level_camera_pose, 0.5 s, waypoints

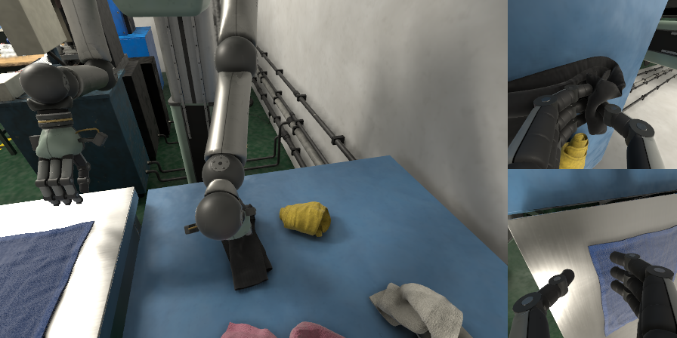R -411 397 429, 4 93 -37, 9 -37 -92, 50, tips 0 -35 145, 23 32 146, 0 33 147, -23 33 146. L -52 496 434, 4 76 65, -21 -63 75, 8, tips 0 14 145, 23 -9 146, 0 -12 148, -23 -10 147. Base. Camera 1378, -1 62 78, 100 2 0
R397599357504593463509463408050t500500500i500500500m500500500r500500500 L487624359504576565479437575008t500500500i500500500m500500500r500500500 B500500500

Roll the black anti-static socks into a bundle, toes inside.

R397599357504593462510462408050t500499500i500501500 L487625356503588548477454585048t500520500i500478501m500480499r500478500 B500501500
